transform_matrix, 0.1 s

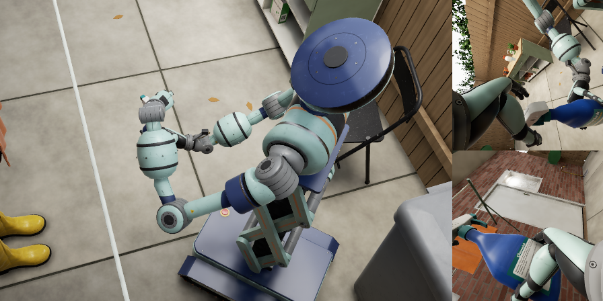R 543 93 891, 29 89 36, 95 -30 -4, 96, tips 15 -11 123, 20 109 123, 3 98 125, -13 99 121. L 542 78 1096, 55 -15 -82, 26 96 -1, 83, tips 15 0 124, 23 -97 126, 6 -99 125, -10 -40 66. Camera -4 971 2573, 15 -50 -85, -89 -44 10
right matrix: -0.069 0.953 0.295 0.543 -0.355 -0.299 0.886 0.093 0.933 -0.044 0.358 0.891; gripper: 0.096; thumb: 0.015 -0.011 0.123; index: 0.020 0.109 0.123; middle: 0.003 0.098 0.125; ring: -0.013 0.099 0.121
left matrix: -0.794 0.265 0.548 0.542 0.215 0.964 -0.155 0.078 -0.569 -0.005 -0.822 1.096; gripper: 0.083; thumb: 0.015 0.000 0.124; index: 0.023 -0.097 0.126; middle: 0.006 -0.099 0.125; ring: -0.010 -0.040 0.066

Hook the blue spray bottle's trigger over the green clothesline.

right matrix: -0.070 0.953 0.294 0.543 -0.353 -0.299 0.887 0.094 0.933 -0.042 0.357 0.893; gripper: 0.085; thumb: 0.012 0.027 0.124; index: 0.020 0.076 0.129; middle: 0.004 0.078 0.124; ring: -0.012 0.086 0.122
left matrix: -0.793 0.265 0.548 0.540 0.215 0.964 -0.155 0.079 -0.570 -0.005 -0.822 1.099; gripper: 0.081; thumb: 0.015 0.001 0.124; index: 0.023 -0.095 0.126; middle: 0.006 -0.096 0.125; ring: -0.010 -0.041 0.065
